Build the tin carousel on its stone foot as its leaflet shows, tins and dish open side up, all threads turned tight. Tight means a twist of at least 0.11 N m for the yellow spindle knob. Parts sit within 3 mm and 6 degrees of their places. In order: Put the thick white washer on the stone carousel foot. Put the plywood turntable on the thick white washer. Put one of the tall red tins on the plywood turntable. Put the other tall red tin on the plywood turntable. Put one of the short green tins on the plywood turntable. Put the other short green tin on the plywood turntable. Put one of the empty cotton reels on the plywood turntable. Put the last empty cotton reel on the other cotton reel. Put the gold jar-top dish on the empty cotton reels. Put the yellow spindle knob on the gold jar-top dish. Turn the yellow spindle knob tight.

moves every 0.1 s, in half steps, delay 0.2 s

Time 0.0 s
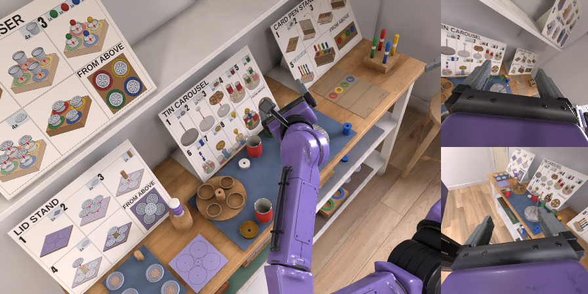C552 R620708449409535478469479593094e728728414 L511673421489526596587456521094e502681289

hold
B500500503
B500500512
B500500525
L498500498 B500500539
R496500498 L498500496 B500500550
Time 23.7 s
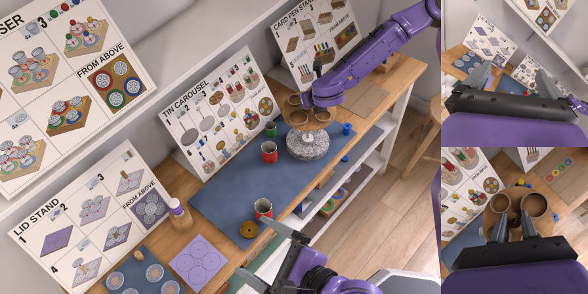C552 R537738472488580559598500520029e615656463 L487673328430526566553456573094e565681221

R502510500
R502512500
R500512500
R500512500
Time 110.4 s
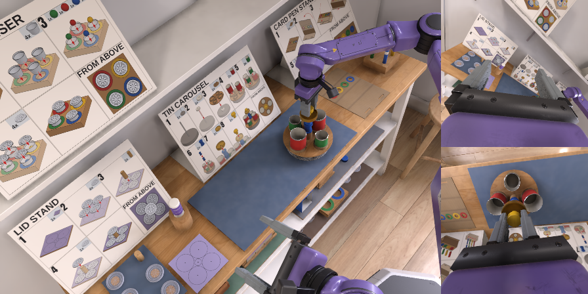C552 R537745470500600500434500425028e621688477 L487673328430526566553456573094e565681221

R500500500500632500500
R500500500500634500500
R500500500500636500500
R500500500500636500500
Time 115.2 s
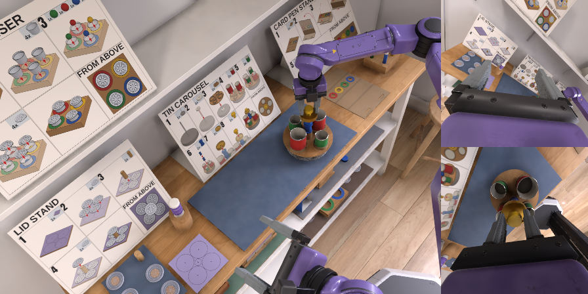C552 R537746470500600500599500513037e621692478 L487673328430526566553456573094e565681221

R500500498500364500500
R500498498500366500500
R502500500500366500500
R500498500498364500500
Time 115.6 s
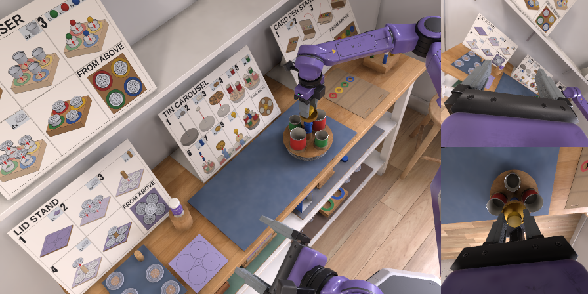C552 R537745470500600500558500581037e621691477 L487673328430526566553456573094e565681221

R500500500498364500500
R500500500500364500500
R500500500500366500500
R500500500500366500500
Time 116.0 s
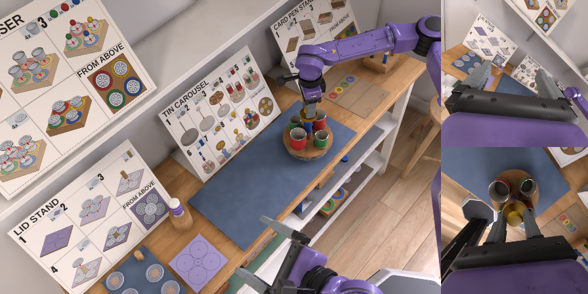C552 R537745470500600500481500598037e621690477 L487673328430526566553456573094e565681221

R500498500498366500500
R500500500500364500500
R500500500500364500500
R500500500500364500500
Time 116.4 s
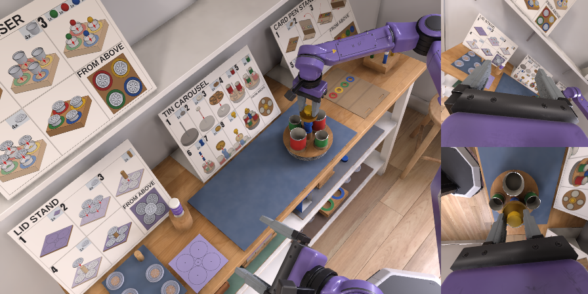C552 R537745470500600500416500554037e621689477 L487673328430526566553456573094e565681221

R500500500500366500500e500502500
R500500500500366500500
R500500500500372498500
R500500500500410498500
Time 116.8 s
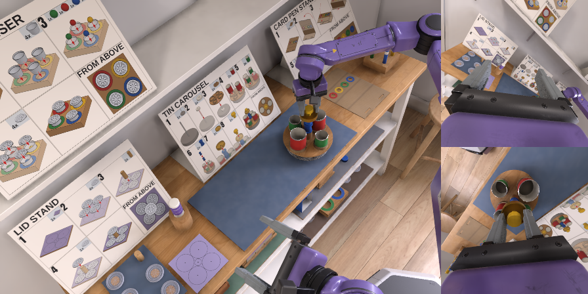C552 R537745470500600500403500475037e621689477 L487673328430526566553456573094e565681221

R500500500500454500500
R500500500500486500500
R502500500500498500482
hold
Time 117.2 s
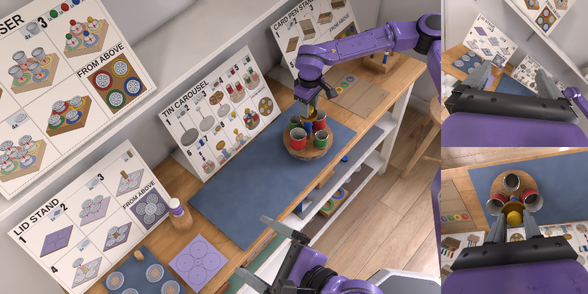C552 R537745470500600500433500426037e621689477 L487673328430526566553456573094e565681221

R500500500
hold
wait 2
R500500500500544500500
R500500500500590500500
